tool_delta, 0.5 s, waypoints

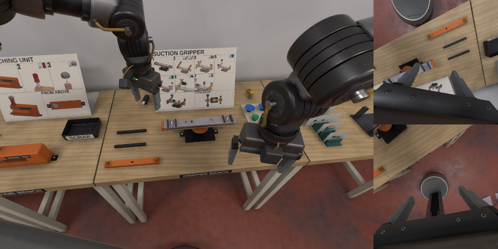R 171 399 216, 0 100 0, 98 0 -19, 110. L -136 419 464, 0 100 0, -86 0 51, 77. Base. Head 11 49. Camera 1545, 0 76 65, 100 0 0

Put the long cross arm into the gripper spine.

R500500500 L564501622500500565478
